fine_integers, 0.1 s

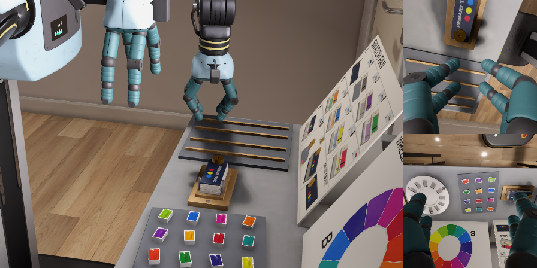R 366 -348 320, 0 0 -100, 0 100 0, 112, tips 19 -66 131, 19 66 131, -19 66 131, -19 -66 131. L 442 -41 143, -2 4 -100, -98 -18 1, 27, tips 19 23 130, 19 -20 130, -19 -21 130, -19 21 130. Base. Camera 579 -1092 611, -13 89 -44, 99 16 3
36566,-34806,31987,1,-31398,-9,11170,1858,-6586,13115,1857,6572,13121,-1857,6571,13121,-1857,-6571,13121,44197,-4085,14316,-23989,19963,691,2693,1859,2273,12989,1857,-2040,13020,-1857,-2111,12978,-1857,2101,12995,0,0,0

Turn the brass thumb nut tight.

36561,-34802,31990,1,-31404,-18,11170,1858,-6583,13117,1857,6567,13123,-1857,6567,13123,-1857,-6567,13123,45956,-5637,8951,-24730,18639,1019,2658,1858,2473,13089,1857,-2540,13120,-1857,-2511,13078,-1857,2501,13095,13,2,0
